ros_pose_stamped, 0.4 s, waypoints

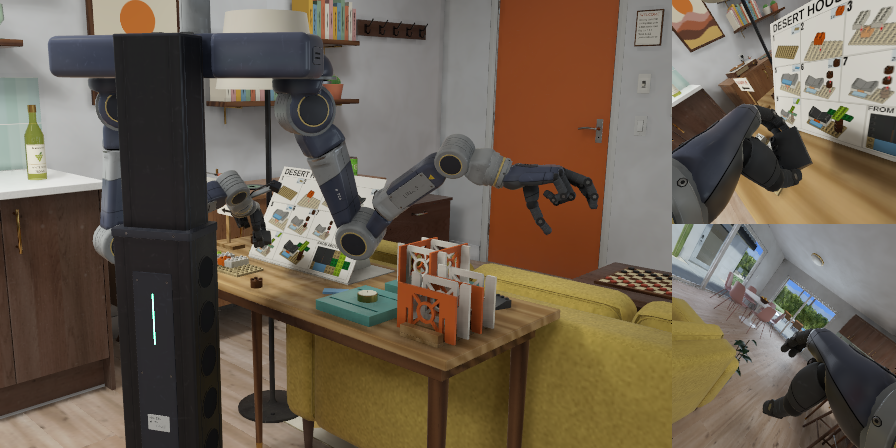R 79 -728 282, 0 -57 -82, 0 -82 57, 78, tips 15 0 124, 24 93 125, 6 93 125, -10 40 66, -22 39 59. L 459 42 113, 35 -14 -93, -88 -39 -27, 58, tips 15 -11 124, 24 -83 125, 7 -83 125, -10 -43 56, -22 -41 51. Base. Camera -1266 -660 523, 94 27 -20, 27 -96 0
right_pose: {position: {x: 0.0789, y: -0.7276, z: 0.2825}, orientation: {x: 0.954, y: 0.000, z: 0.000, w: 0.301}}
right_gripper: {position: 0.0782}
right_thumb: {thumb_x: 0.0154, thumb_y: 0.0000, thumb_z: 0.1243}
right_index: {index_x: 0.0236, index_y: 0.0931, index_z: 0.1251}
right_middle: {middle_x: 0.0059, middle_y: 0.0932, middle_z: 0.1250}
right_ring: {ring_x: -0.0096, ring_y: 0.0401, ring_z: 0.0656}
right_little: {little_x: -0.0215, little_y: 0.0393, little_z: 0.0592}
left_pose: {position: {x: 0.4589, y: 0.0425, z: 0.1127}, orientation: {x: -0.811, y: 0.553, z: -0.188, w: 0.039}}
left_gripper: {position: 0.0575}
left_thumb: {thumb_x: 0.0152, thumb_y: -0.0106, thumb_z: 0.1243}
left_index: {index_x: 0.0242, index_y: -0.0829, index_z: 0.1251}
left_middle: {middle_x: 0.0069, middle_y: -0.0832, middle_z: 0.1251}
left_ring: {ring_x: -0.0098, ring_y: -0.0429, ring_z: 0.0558}
left_little: {little_x: -0.0216, little_y: -0.0413, little_z: 0.0508}
base: {forward: 0.0000, left: 0.0000, turn_left: 0.000}

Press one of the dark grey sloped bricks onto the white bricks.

right_thumb: {thumb_x: 0.0155, thumb_y: 0.0001, thumb_z: 0.1243}
right_index: {index_x: 0.0236, index_y: 0.0933, index_z: 0.1251}
right_middle: {middle_x: 0.0059, middle_y: 0.0934, middle_z: 0.1250}
right_ring: {ring_x: -0.0096, ring_y: 0.0407, ring_z: 0.0655}
right_little: {little_x: -0.0213, little_y: 0.0393, little_z: 0.0590}
left_pose: {position: {x: 0.5095, y: 0.1303, z: 0.1182}, orientation: {x: -0.672, y: 0.716, z: -0.151, w: 0.115}}
left_gripper: {position: 0.0438}
left_thumb: {thumb_x: 0.0174, thumb_y: -0.0435, thumb_z: 0.1173}
left_index: {index_x: 0.0226, index_y: -0.0655, index_z: 0.1224}
left_middle: {middle_x: 0.0063, middle_y: -0.0666, middle_z: 0.1213}
left_ring: {ring_x: -0.0100, ring_y: -0.0431, ring_z: 0.0556}
left_little: {little_x: -0.0212, little_y: -0.0413, little_z: 0.0508}
